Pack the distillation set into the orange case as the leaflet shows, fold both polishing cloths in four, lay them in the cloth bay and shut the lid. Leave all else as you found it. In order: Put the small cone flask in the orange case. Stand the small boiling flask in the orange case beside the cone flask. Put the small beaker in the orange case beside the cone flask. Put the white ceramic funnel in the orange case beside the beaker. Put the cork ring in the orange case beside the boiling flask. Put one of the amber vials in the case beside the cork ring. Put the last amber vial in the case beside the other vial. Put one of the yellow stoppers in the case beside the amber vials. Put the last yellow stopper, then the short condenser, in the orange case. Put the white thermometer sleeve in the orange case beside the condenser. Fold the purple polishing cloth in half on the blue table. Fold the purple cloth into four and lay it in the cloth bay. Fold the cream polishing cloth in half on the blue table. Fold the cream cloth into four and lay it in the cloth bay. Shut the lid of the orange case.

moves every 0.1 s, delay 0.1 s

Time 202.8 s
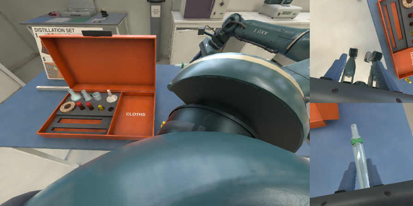C550 R546578378451586515503484599023e600531302 L417539254493600505557499582060e397499180 E445550

B502524445
B502526440
B502528436
R500500500 B502530431
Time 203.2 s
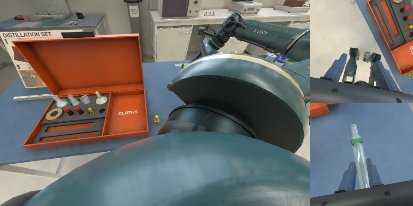C550 R546578378450586515503484599023e600531303 L417539254493600505557500582060e397499180 E445550

B503532427
B503534423
B503535420
B504536417
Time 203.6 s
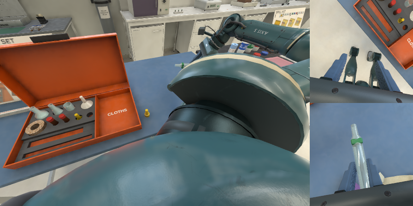C550 R546578378450586515503484599023e600531304 L417539254493600505557500582060e398499180 E445550

B504537416
B504537415
B504538414
B504538413
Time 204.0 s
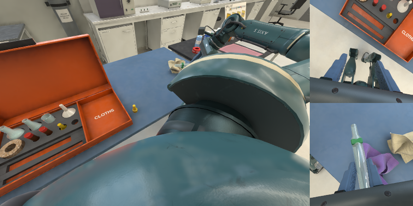C550 R546578378450585515503484599023e600531305 L417539254493600505557500582060e398499180 E445550

B503538413
B503537415
B504536416
B504536418
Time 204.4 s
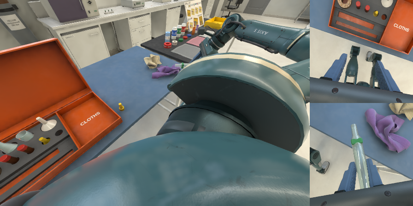C550 R546578378450585515503484599023e600531304 L417539254493600505557500582060e398499180 E445550

B503535421
B503533424
B503531427
B503530431
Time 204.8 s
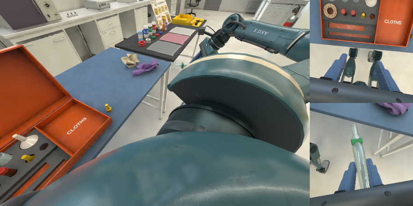C550 R546578378450585515503484599023e600531304 L417539254493600505557500582060e398499180 E445550

B502528437
B502526441
B501523446
B501521452
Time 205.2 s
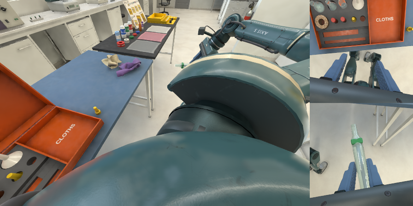C550 R546578378450585515503484599023e601531300 L417539254493600505557499582060e396499181 E445550

B501518459
B501516465
B501513471
B500510477
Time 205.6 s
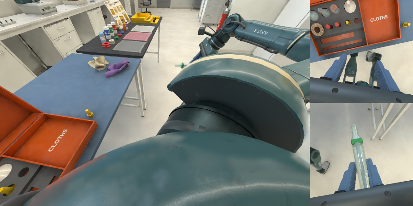C550 R546578378450586515503484599023e601531301 L417539254493600505557500582060e396499181 E445550

B500506484
B500504491
hold
hold
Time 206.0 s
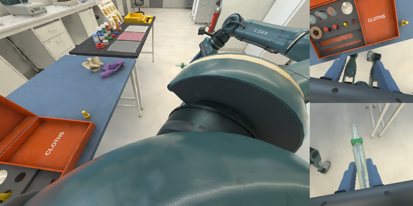C550 R546578378450586515503484599023e601531300 L417539254493600505557500582060e396499181 E445550

hold
hold
E505499
E524496
E553490
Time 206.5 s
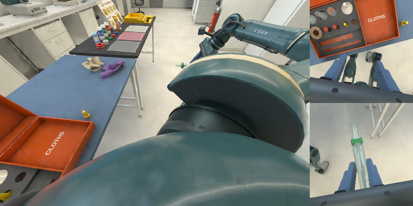C550 R546578378451586515503484599023e601531299 L417539254493600505557499582060e395499182 E445550

E586484
E617478
E639474
E653472
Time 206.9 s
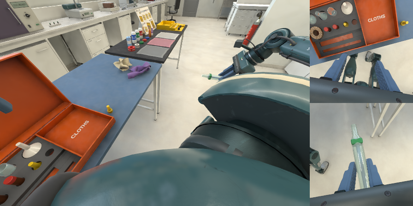C547 R589580356457586529532484593023e618532266 L428541276495600507579499562060e386501213 E462547

E655471
E646473
E627476
E599481
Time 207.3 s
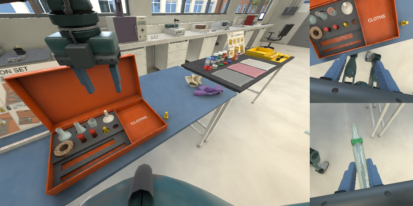C540 R649583275484586549582484555023e617535185 L472544308500600509600499502060e401504283 E499540

E563488
hold
hold
hold
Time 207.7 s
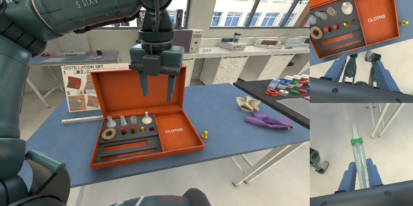C536 R657584221501586552596484524023e597537147 L502545312503600508595499468060e426505312 E519536

hold
hold
hold
L508505502501501500500
L517512504501503499497
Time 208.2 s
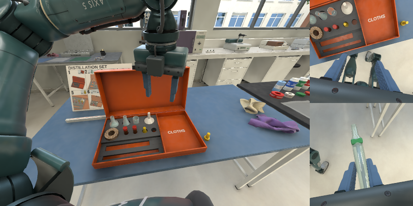C536 R657584219502586552596484523023e596537146 L503545312503600508594499466060e428505313 E520536

L526518506502504499500
L531522507503505499497
L534524508503505499500
L534524508503505498500
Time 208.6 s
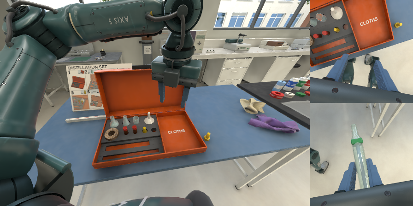C536 R657584219502586552596484523023e596537146 L515553314505599511592500461055e436507316 E520536

L534524508503505498500e528507505
L534524508503506498496e528507504
L535524509503506498500e529509503
L534523509503505498500
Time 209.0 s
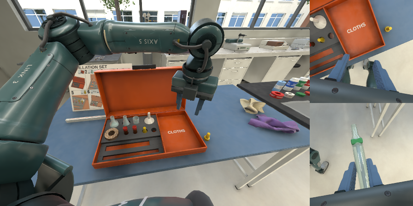C536 R657584219502586552596484523023e596537146 L529564318508599514588499453051e448510319 E520536

L534523508503505498500
L534523507503505498496
L534524508503505498500
L534524508503505499500
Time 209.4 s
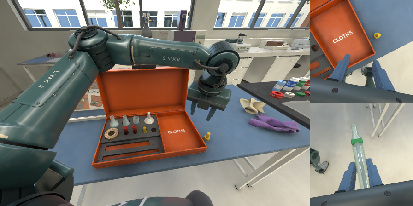C536 R657584219502586552596484523023e596537146 L544574321512598517585499447047e461515320 E520536

L533525508503506499500
L531527508503506498496
L526531508
L521535508501502499496
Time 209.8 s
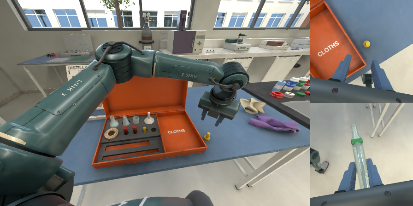C536 R657584219502586552596484523023e596537146 L557585325515597520580500441043e473522319 E520536

L515538508
L511538507501500499496
L507530505
L505521504500500500500
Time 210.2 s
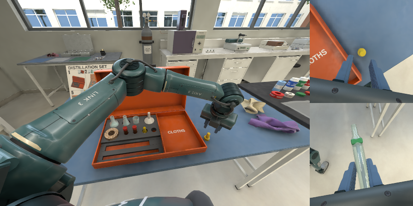C536 R657584219502586552596484523023e596537146 L564601328516597521580500440035e481532318 E520536

L503511502
hold
hold
hold
L500504501500500500497
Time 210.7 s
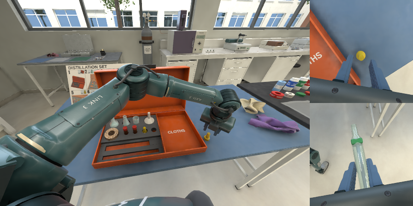C536 R657584219502586552596484523023e596537146 L565605328515597521580500440035e482536317 E520536

L500509501500500500496
L501514502
L501516502
L501514502
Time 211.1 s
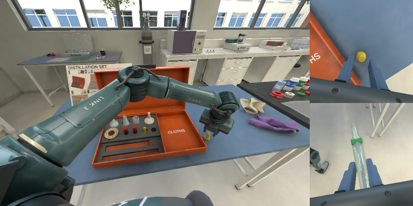C536 R657584219502586552596484523023e596537146 L565608329515597521580500440031e483537317 E520536

L501510501
L501505501
hold
L500500500
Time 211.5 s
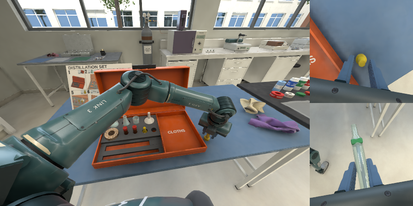C536 R657584219502586552596484523023e596537146 L565613329515597521580500440031e484540317 E520536

hold
L500500500500500500495
hold
L500500500500500500495
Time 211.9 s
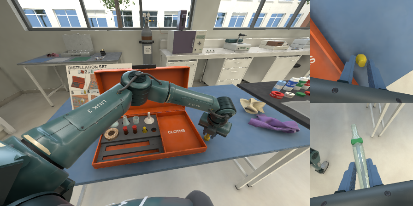C536 R657584219502586552596484523023e596537146 L565613330515597521580500440026e484540317 E520536

hold
L500500500500500500495
hold
L500500500500500500495
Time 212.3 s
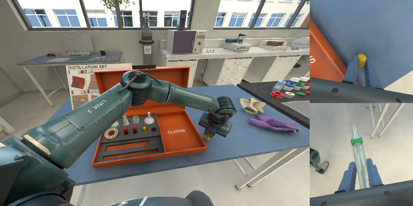C536 R657584219502586552596484523023e596537146 L565613329515597521580500440016e484540317 E520536

hold
L500500500500500499496
hold
L500500500500500500496
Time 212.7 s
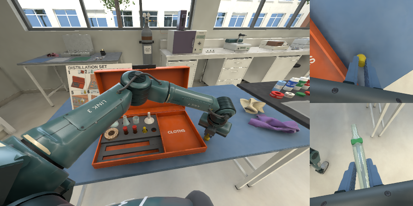C536 R657584219502586552596484523023e596537146 L565613330516596521580500440013e484540317 E520536

hold
hold
L500497500
L500494500
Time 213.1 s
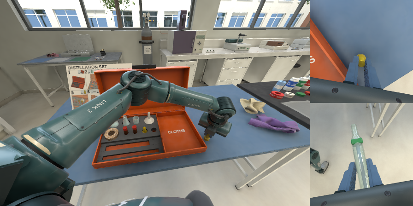C536 R657584219502586552596484523023e596537146 L565613329516597521580500440013e484540317 E520536

L499490500
L499488500
L500486500
L500484500
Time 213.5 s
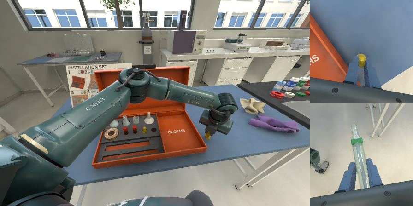C536 R657584219502586552596484523023e596537146 L565609329516596521580500440013e483538317 E520536

L499479501
L498473501
L495471501
L490474501
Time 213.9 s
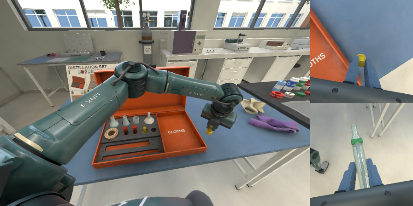C536 R657584219502586552596484523023e596537146 L565598330516596521580500440013e482534318 E520536

L480481502e480483506
L470487504
L463494505
L461498505
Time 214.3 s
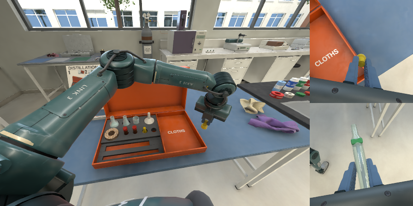C536 R657584219502586552596484523023e596537146 L555591331516596521580500440013e473527320 E520536

L462500505
L462500505
L462499505
L462499505
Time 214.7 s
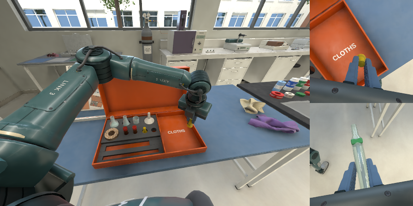C536 R657584219502586552596484523023e596537146 L538591333516596521580500440013e457525324 E520536

L461500505499500501500
L462500505
L462500504
L462499504
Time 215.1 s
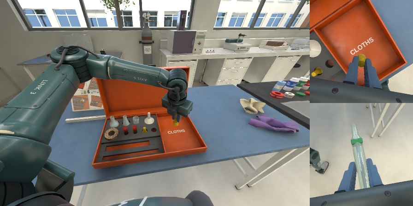C536 R657584219502586552596484523023e596537146 L522591335516597521580500440013e441525324 E520536

L462499505e462500493
L463500505e463500491
L465505504e466504491
L470511503e472507492
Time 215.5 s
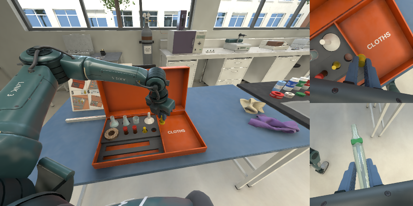C536 R657584219502586552596484523023e596537146 L506590337516597521580500440013e425525321 E520536

L481517503e483509496
L490521502e491509499
L496519501
L498514500
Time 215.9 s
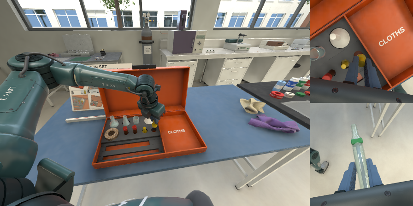C536 R657584219502586552596484523023e596537146 L499598338515597521580500440013e417529319 E520536

L500506500
L500502500
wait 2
L499503501
L499506502
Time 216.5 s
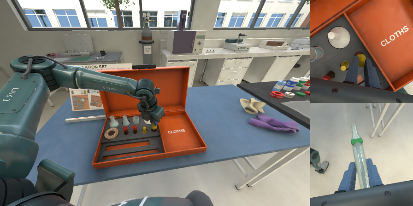C536 R657584219502586552596484523023e596537146 L498600338515597521580500440013e417530319 E520536

L499508502
L499508501
L499505501
hold
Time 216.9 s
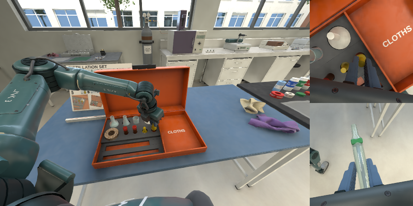C536 R657584219502586552596484523023e596537146 L498603339515597521580500440013e417532320 E520536

L500500500
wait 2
L500502499
L500503499
L500505499
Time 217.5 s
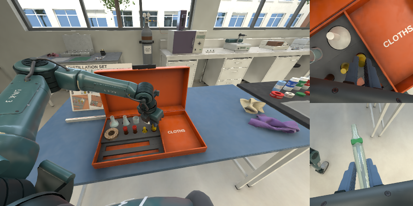C536 R657584219502586552596484523023e596537146 L498604339515597521580500440013e417532320 E520536

L500505500
L500507500
L500508500
L499508500
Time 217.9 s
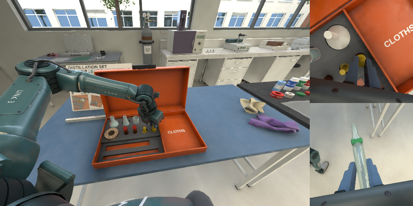C536 R657584219502586552596484523023e596537146 L498606338515597521580500440013e417533320 E520536

L499508500
L500507500
L500505500
L500503500
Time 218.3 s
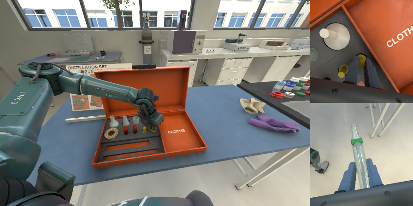C536 R657584219502586552596484523023e596537146 L498610338515597521580500440013e417535320 E520536

L500501500
hold
hold
L500500500500500500511
hold
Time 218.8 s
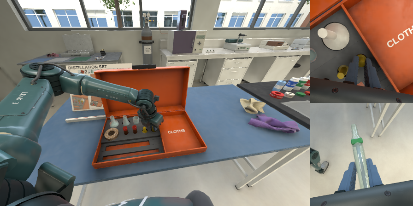C536 R657584219502586552596484523023e596537146 L498610338515597521580500440013e417535320 E520536

hold
hold
hold
hold
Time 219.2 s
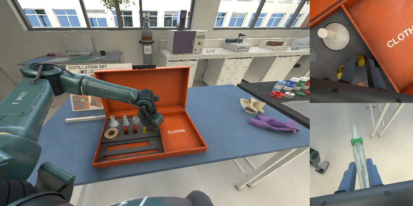C536 R657584219502586552596484523023e596537146 L498610338515597521580500440024e417535320 E520536

R498500509500498500500 L500492500
R496499520500496500500 L499484499
R494499531500494500500 L499475499
R492499538500493500500 L498470498
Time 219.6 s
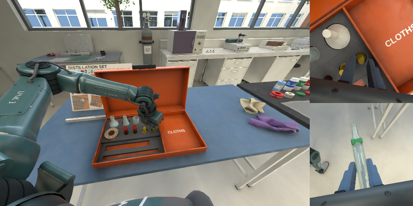C536 R655584225500586552595484526023e598536147 L498606338515597521580500440024e417534320 E520536

R492498541500493500500 L495468497e491483493
R492498541500493500500 L491470496499498500500
R492498540501492500500e522505519 L488478495499494500500
R491499541501492500500e523507522 L486485494498489500500
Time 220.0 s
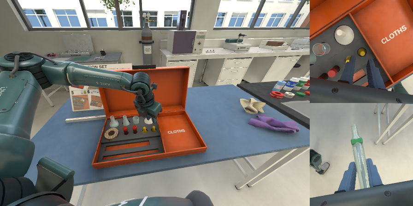C536 R652583242494586551592485537023e607536154 L495593337515597521581500441024e413528317 E520536

R492499541500493500500e523506524 L483490493498487500500
R492499541500493500500 L480491493498487500503
R492498541500492500500 L478493492498487501500
R491498540500492500500 L478494492498487501500
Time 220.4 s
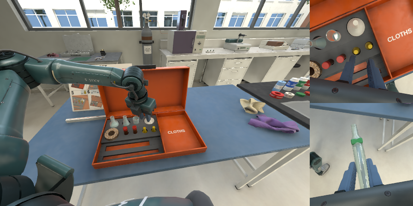C536 R648583259488586550587485547023e617539165 L487589334511597520590498457027e408526314 E520536

R490499540500493500500 L479493492498487501500
R490499540501493500500 L479493492498487501500
R485499538501492500500 L478493492499487501500
R480498536500492499500 L478494492499487501500
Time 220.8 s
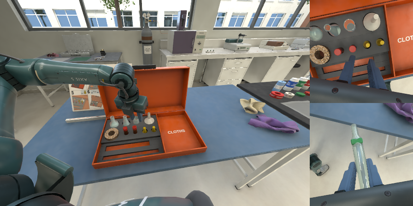C536 R643583276482585549581485556023e625541178 L478586330506598519597499476027e401526309 E520536

R475498532500493499500 L478495492498487500503
R471498530501493500500 L478495493498487500500
R469498529501492500500 L478496494498487500500
R469498528500492500500 L479496495498488500500
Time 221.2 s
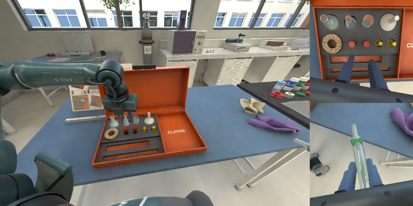C536 R632582289477585547574484565023e629544190 L469584327502598518600499495030e394528304 E520536

R469498528500493500500 L479497496498488500500
R469498528500493500500 L478498496498487500500
R469498528500493500500 L479499497498487499500
R469498528500493500500 L479499498499487499500
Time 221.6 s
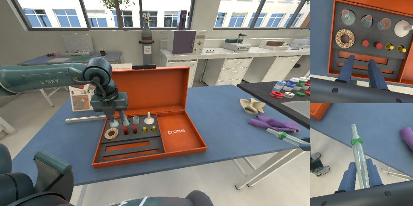C536 R619581301473586544567484573023e632547202 L459582325500599515599498513030e388531298 E520536

R469498528500492501500e501503534 L479499498499487500500
R470499528500492500500e500499533 L479499497498487500500
R469499528501493500500e498500534 L479499497498487499500
R469498528501493500500 L478499498498487499500
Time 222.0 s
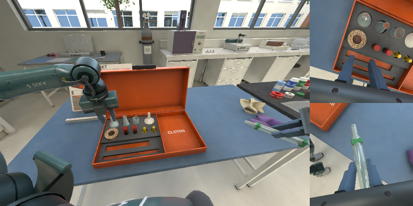C536 R606581313468586540558484580023e632548216 L450582324498599513595498532030e382535292 E520536

R467498526500492500500 L479498498499487500500
R466499523500493500500 L479499498499487500500
R463499518500493500500 L479499498498487499500
R461499513501493500500 L478499498498487499500
